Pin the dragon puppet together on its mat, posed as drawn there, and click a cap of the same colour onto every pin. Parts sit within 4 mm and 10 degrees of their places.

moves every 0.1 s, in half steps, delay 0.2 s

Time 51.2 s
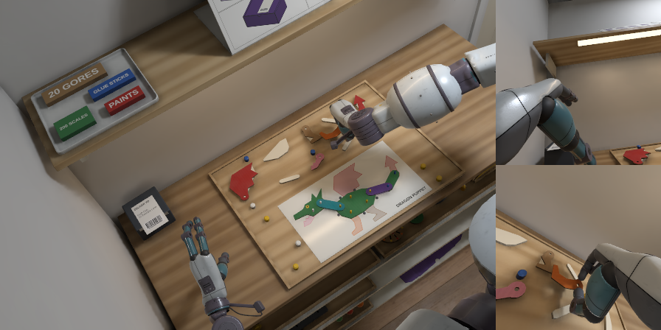C555 R524836501503597522464481591010t524536633i526577636m509555582e635737474 L425804397492540592541585467119t522514652i530370654m506370654e494828243

R498502429494462497500e530488496
R498500429494460497500e526484496
R498500429494460497500
R498502429492462495500
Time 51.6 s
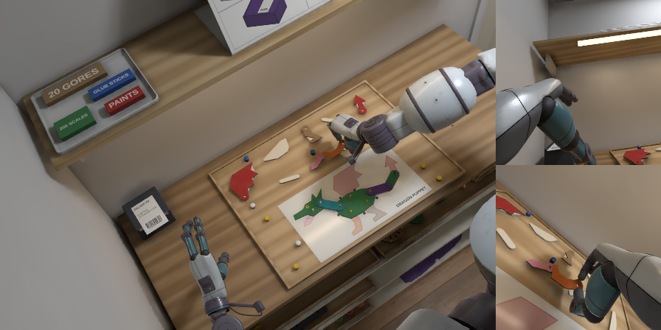C555 R524836486500598519440485579010t524536633i526577636m509555582e642735473 L425804397492540592541585467119t522514652i530370654m506370654e494828243

R498500429491462496500
R498500429492462498500e514484496
R498500429494462497500
R495500429494462497500
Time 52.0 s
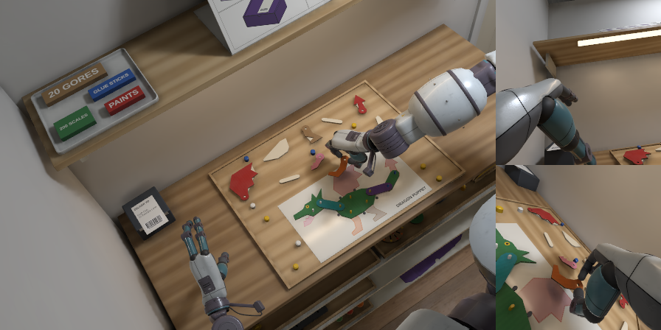C555 R523836471499599514420491559010t524536633i526577636m509555582e646733472 L425804397492540592541585467119t522514652i530370654m506370654e494828243

R497502428492462495500
R496500430494460497500
R496498430492460498500
R498502429491462496500e489488504
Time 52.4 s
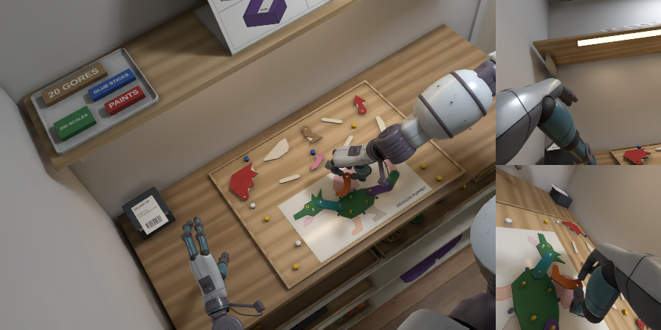C555 R523836456498599510407495535010t524536633i526577636m509555582e647730472 L425805397492540591541585467119t522514652i530370654m506370654e495828243

R496500430494462497500e484490505
R495504433494462497500e477490504
R494502439494462497500e477492504
R496512449492464495500e474498504
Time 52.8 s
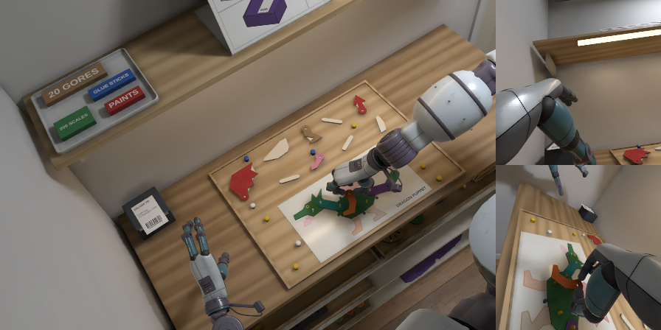C555 R523836440498600505400498508010t524536633i526577636m509555582e645727473 L425805397492540591541585467119t522514652i530370654m506370654e494828242

R498520462494470497500e474502504
R498518480496480498500e479498503
R500520493497490499500e483502503
R500512500e492502502
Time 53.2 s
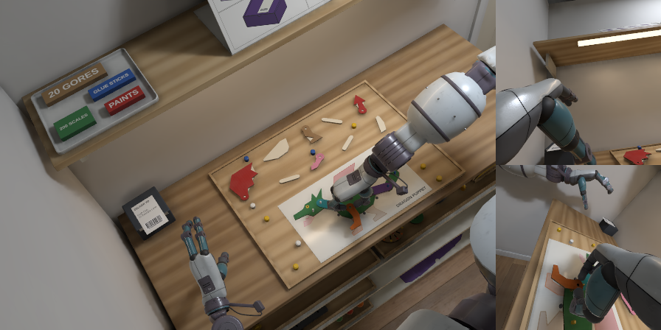C555 R522839430500600501401500484010t524536633i526577636m509555582e640727473 L425804397492539592541585467119t522514652i530370654m506370654e494828243

Re498500501
hold
hold
R501502502e503504498
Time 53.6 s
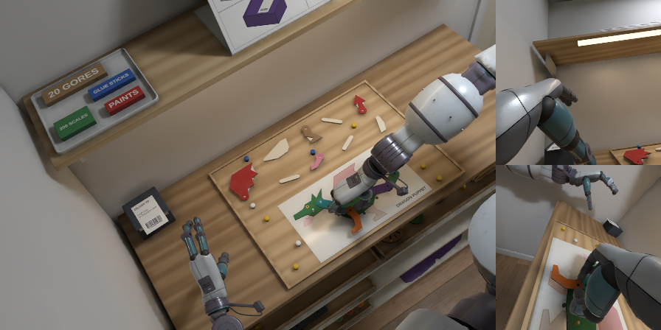C555 R522841430500600500402500482010t524536633i526577636m509555582e638727474 L425804397492540591541585467119t522514652i530370654m506370654e494828242

R503504505e508510498
R503506505500498500500e511516498
R501510502e508520498
R500508500e503516498
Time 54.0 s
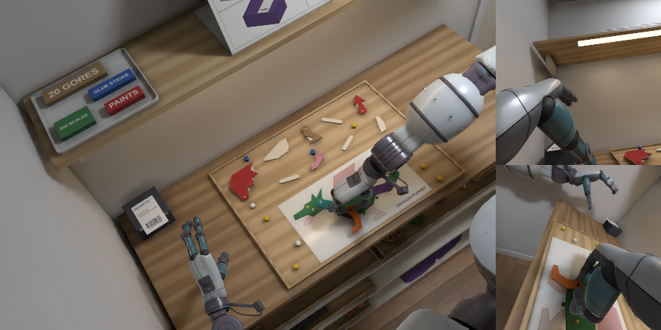C555 R522841431500600500402500482010t524536633i526577636m509555582e639728474 L425804397492540592541585467119t522514652i530370654m506370654e494828243

R498506501
hold
R498502501
hold
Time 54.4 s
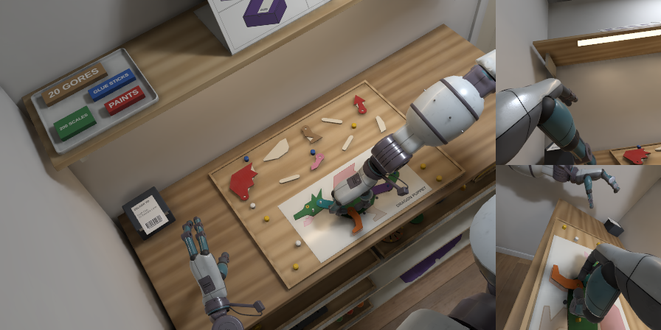C555 R523843431500600500402500481010t524536633i526577636m509555582e640731473 L425805397492540591541585467119t522514652i530370654m506370654e494828243

hold
hold
R500502500
R500506500
R500508500
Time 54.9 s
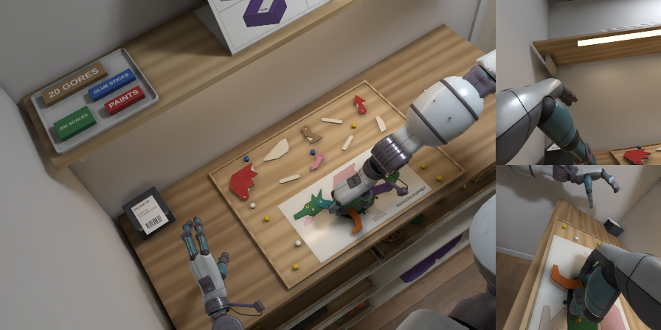C555 R522843431500600500402500481010t524536633i526577636m509555582e640731473 L425804397492540591541585467119t522514652i530370654m506370654e494828243

R500506500t500501500
Ri500499500
Rt500499500i500501500
hold
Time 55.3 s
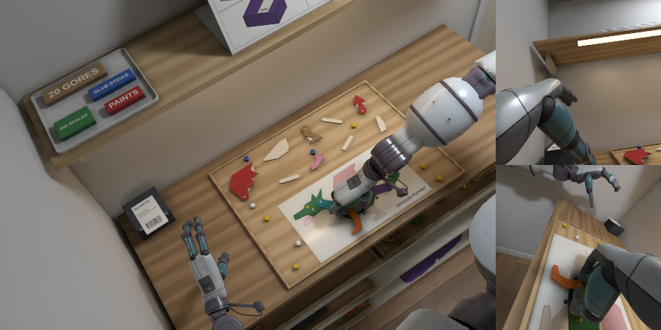C555 R522845431500600500402500481010t524536633i526576635m509555582e640732473 L425804397492540591541585467119t522514652i530370654m506370654e494828243

Rt500499500i500502500
Rt500496500i499506500m500500504
Ri499506500m500500507
Rt500499500m500500507
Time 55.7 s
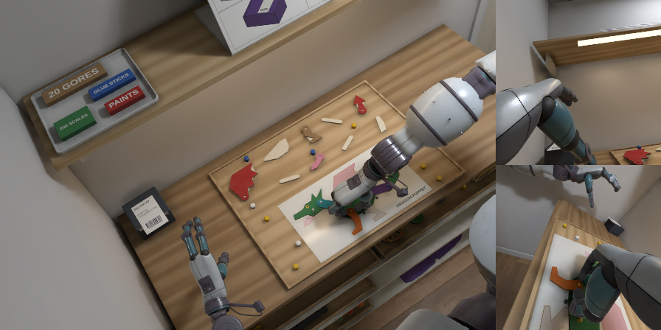C555 R522845431500600500402500481012t524535633i526578636m509555582e640732473 L425804397492540591541585467119t522514652i530370654m506370654e494828243

R500496500m500500506
R500482500
R499468505m500500502
R489460529m500500501
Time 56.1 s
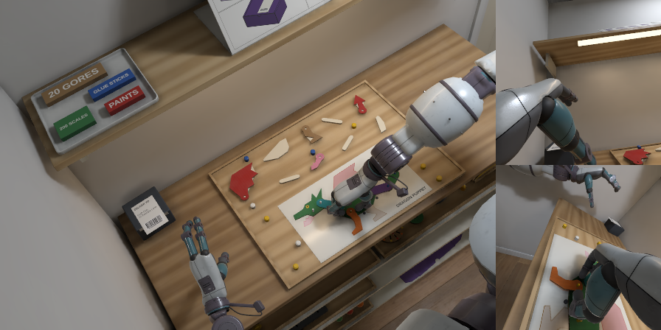C555 R522844431500600500402500481016t524533633i525584636m509554591e640732473 L425804397492540591541585467119t522514652i530370654m506370654e494828243

R479462559e500470500
R471474584e502492499
R469492597e489496502
R466500604e474490504
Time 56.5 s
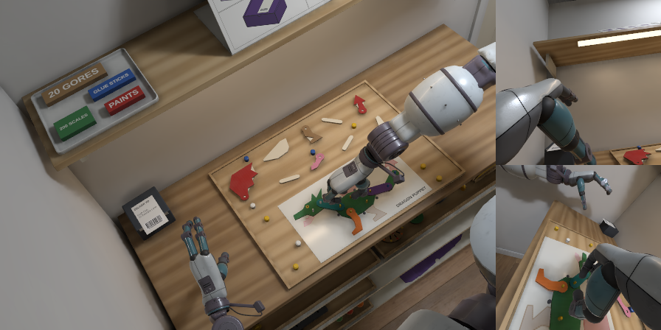C555 R519836439500600500402500481016t524533633i525584636m509554592e640726473 L425804397492539592541585467119t522514652i530370654m506370654e494828243

R464498605502498499500
R466498604
R467502601
R468502603
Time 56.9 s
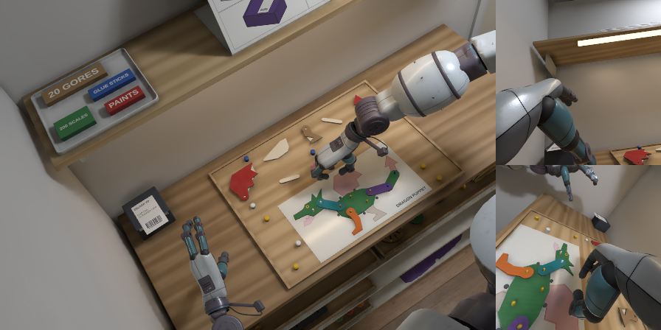C555 R512836460501600500402501480016t524533633i525584636m509554592e636724474 L425804397492540591541585467119t522514652i530370654m506370654e494828243

R469500604e472532503
R467500605e466530501
R465500602501498502500e459532501
R465498602
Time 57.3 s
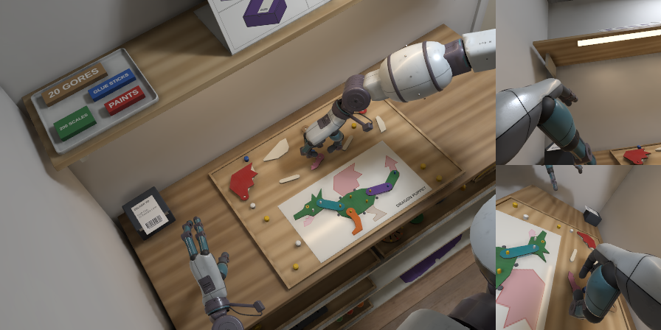C555 R505836482501600499402500479016t524533633i525584636m509554592e631731474 L425804397492540591541585467119t522514652i530370654m506370654e494828243

R467500601
R469502597
R472502586e440522496
R479502566
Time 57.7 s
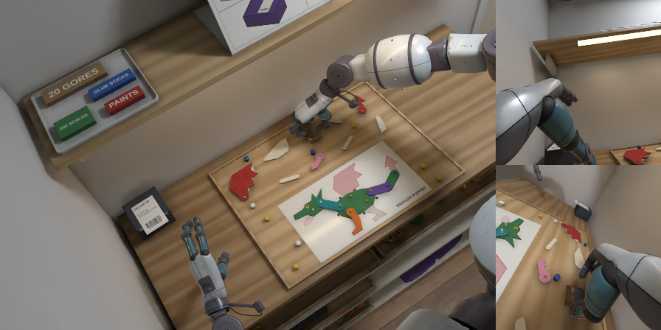C555 R497836503500600499402500478016t524533633i525584636m509554592e621739474 L425804397492540591541585467119t522514652i530370654m506370654e494828242

R484500544
R493502520
R500500507502500499500
hold
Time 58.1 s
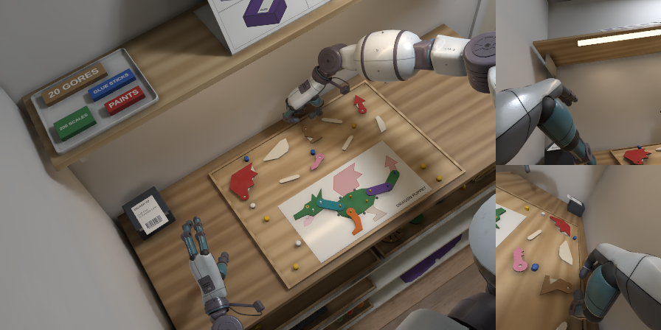C555 R493836515500600499402500478016t524533633i525584636m509554592e611744473 L425805397492540591541585467119t522514652i530370654m506370654e494828243

hold
R500506488
R501512478
R502528480
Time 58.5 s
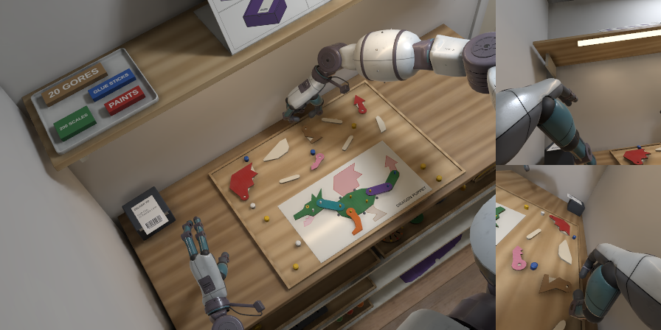C555 R493836515500600500402500478016t524533633i525584636m509554592e610744473 L425804397492540591541585467119t522514652i530370654m506370654e494828243

R501542490
R501542497
R500530500t500502500i500498500
R500512500t500505500i501495500
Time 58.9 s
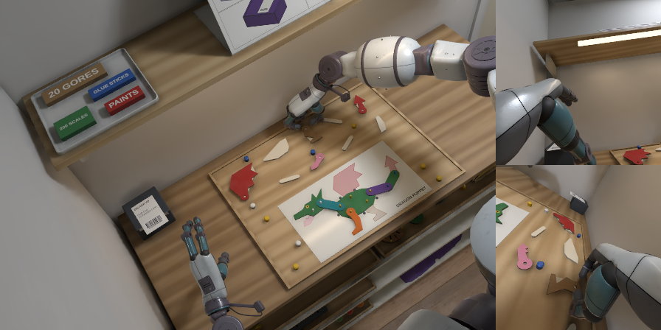C555 R494843512500600500402500478016t524533633i525584636m509554592e611746473 L425804397492540591541585467119t522514652i530370654m506370654e494828243

Ri501495500
Ri501495500
Ri501495500
Rt500497499i500499499
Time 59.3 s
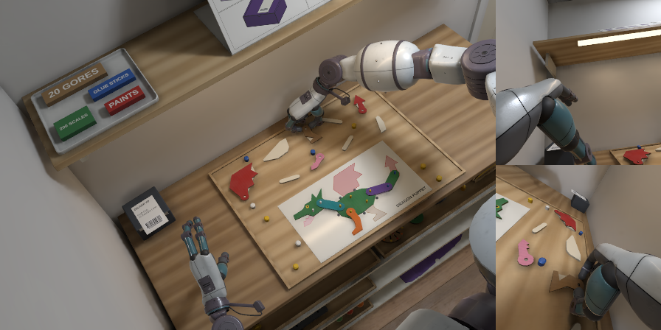C555 R493845512500600500402500478010t524537633i526579636m509554592e610749472 L425804397492540591541585467119t522514652i530370654m506370654e494828243

Rt500500498i500498498m500500499
Rm500499496
R499500498t500503499i500497499
R499496498m500500496
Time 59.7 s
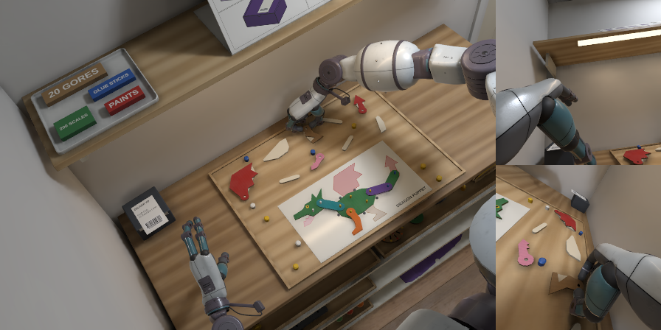C555 R494845512500600500402500478010t524535632i527577635m509554592e610749472 L425805397492540591541585467119t522514652i530370654m506370654e494828243

R499484498t500502500m500500496e502482503
R502468496m500500496
R514456476m500500496
R530458448
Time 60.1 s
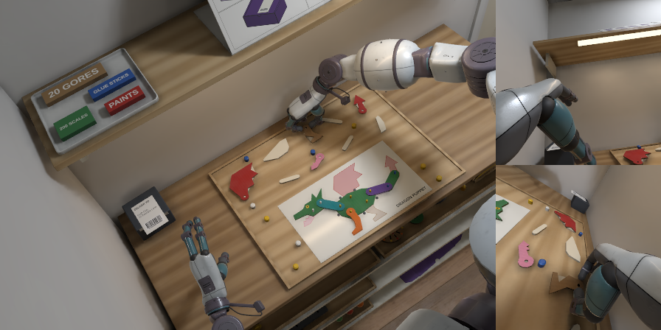C555 R493843512500600500402500478009t524536633i526577635m509554586e610747473 L425804397492540591541585467119t522514652i530370654m506370654e494828243

R542472426m500501498e571456507
R549488413500500500500e572458504
R549498406e567464500
R548500404498502501500e563468497
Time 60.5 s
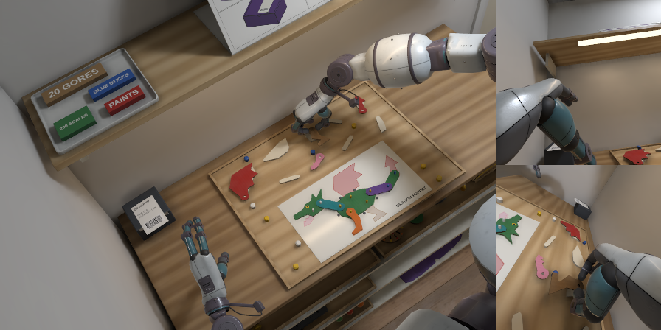C555 R500836500500600501402500478010t524536633i526577635m509555583e621739474 L425804397492539592541585467119t522514652i530370654m506370654e494828243

R549498406e558468496
R552502407e553470495
R551502405e545472494
R549498406
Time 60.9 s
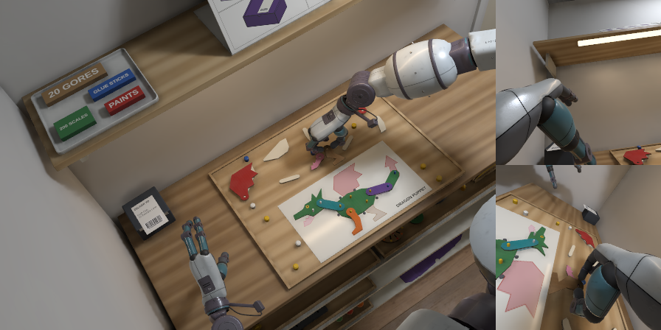C555 R511836481500600501402500480010t524536633i526577635m509555582e635731474 L425805397492540592541585467119t522514652i530370654m506370654e495828243

R551502405499502498500
R552502407e554506489
R549500406e557520487
R551504410497500499500e555522486
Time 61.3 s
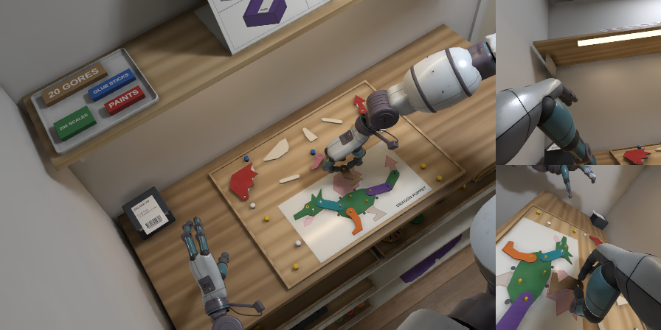C555 R522836461500600501402500481010t524536633i526577635m509555582e645725473 L425804397492540592541585467119t522514652i530370654m506370654e495828243

R545504415e543516486
R540512426497502499500e535520489
R524522451
R514530476
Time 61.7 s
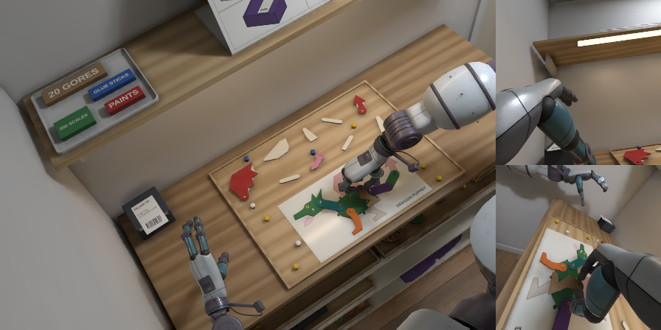C555 R532837443500600501402500481010t524536633i526577635m509555582e656730470 L425804397492540592541585467119t522514652i530370654m506370654e494828243

R503518494
hold
hold
hold
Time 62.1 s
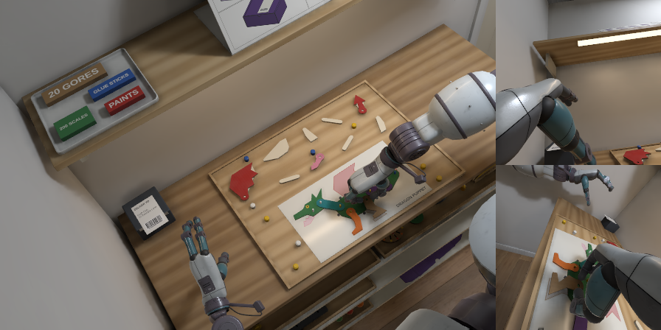C555 R535841438500600500402500482010t524536633i526577635m509555582e658733469 L425804397492540591541585467119t522514652i530370654m506370654e494828243

R501502502
R503504505
R503506505
R503506501
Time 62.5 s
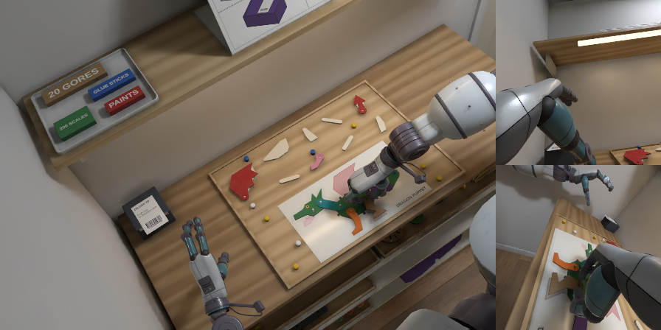C555 R535841438500600500402500482010t524536633i526577635m509555582e658733469 L425804397492540591541585467119t522514652i530370654m506370654e494828243

R502508499
R500510500
hold
hold
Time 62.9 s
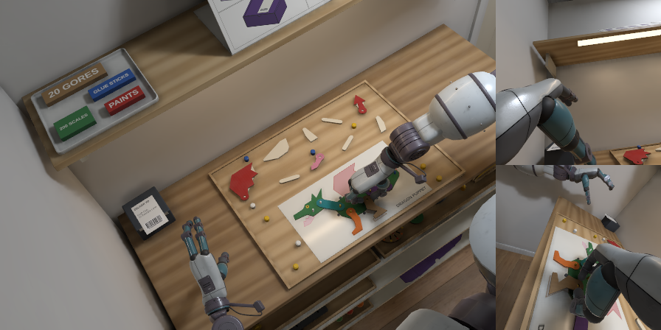C555 R535842438500600500402500482010t524536633i526577635m509555582e658734469 L425804397492540591541585467119t522514652i530370654m506370654e494828243

R500500500
hold
hold
R500502500
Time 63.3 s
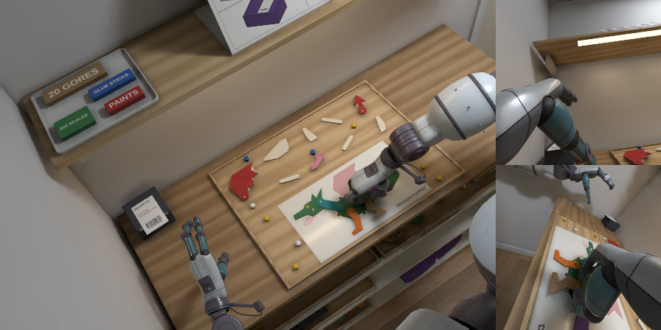C555 R535843438500600500402500482010t524536633i526577635m509555582e658734469 L425804397492540591541585467119t522514652i530370654m506370654e494828243

R500506500
R500508500
R500506500i500498500
Rt500501500i500499500
R500500500t500499500i500501500
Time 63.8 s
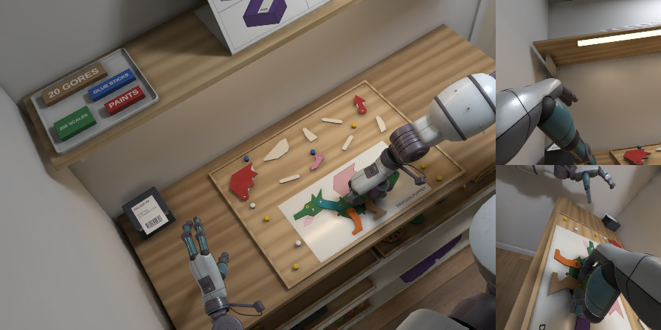C555 R535844438500600500402500482010t524536633i526577635m509555582e658735469 L425804397492540591541585467119t522514652i530370654m506370654e494828243

hold
Rt500498500i500502500
Rt500496500i499506500m500499505
Rt500497500m500500507
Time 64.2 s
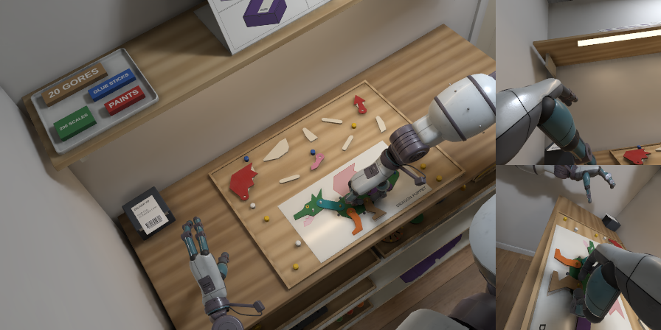C555 R535844438500600500402500482011t524535633i526577635m509555582e658735469 L425804397492540591541585467119t522514652i530370654m506370654e494828243

Rt500499500m500500507
R500496500m500500505
R498482501m500500503
R492466502m500500502
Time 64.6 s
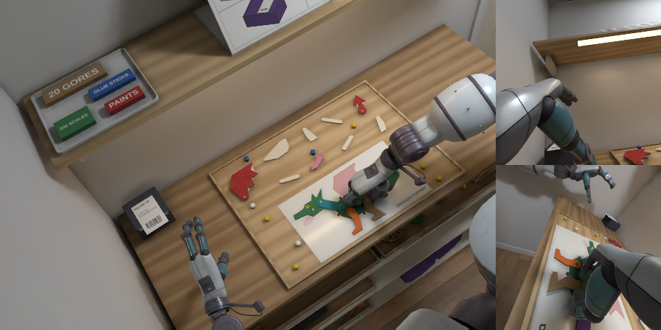C555 R535844438500600500402500482017t524532633i526583635m509554589e658735469 L425804397492540591541585467119t522514652i530370654m506370654e494828243

R464458505
R432462510e437478519
R404478515e406482525
R391492520502498499500
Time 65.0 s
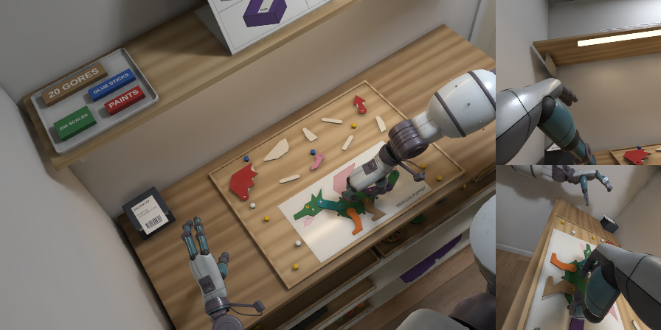C555 R533839439500600500402500482016t524532633i525583635m509554592e657733469 L425804397492540592541585467119t522514652i530370654m506370654e494828243

R387500518
R388498519501498502500
R390498518e393498507
R389500521
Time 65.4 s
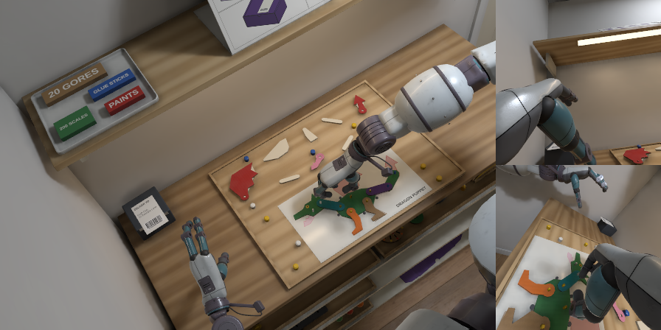C555 R511836442501600500402501481016t524532633i525583635m509554592e635730474 L425805397492540591541585467119t522514652i530370654m506370654e494828243

R387500520
R388500519500498500500
R388500519
R389500521e402514483
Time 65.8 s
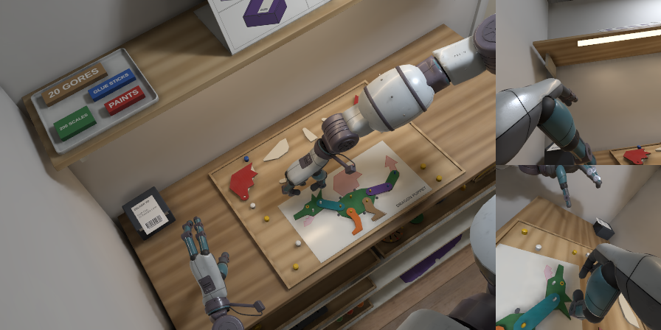C555 R488836446501600500402501480016t524532633i525583635m509554592e613731475 L425804397492540591541585467119t522514652i530370654m506370654e494828242

R391502520e403518478
R391500520502498503500e408524473
R396500520
R406504518
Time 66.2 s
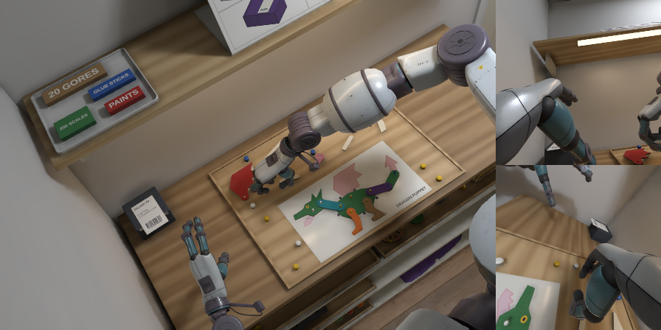C555 R464836450501600499402501479016t524532633i525583635m509554592e591734471 L425804397492540591541585467119t522514652i530370654m506370654e494828242

R427504515503500501500
R451502511
R476502507
R495502503
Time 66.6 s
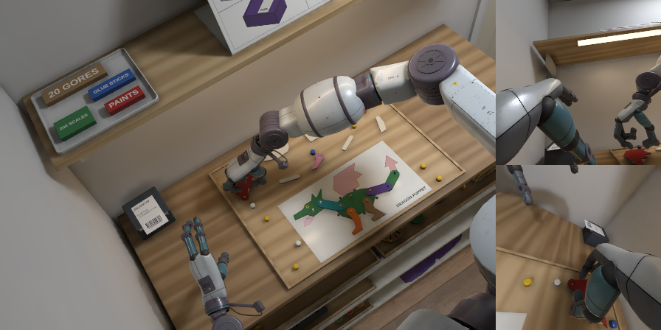C555 R444836453501600499403501478016t524532633i525583635m509554592e575741465 L425805397492540591541585467119t522514652i530370654m506370654e494828243

hold
hold
R502506492
R504516484
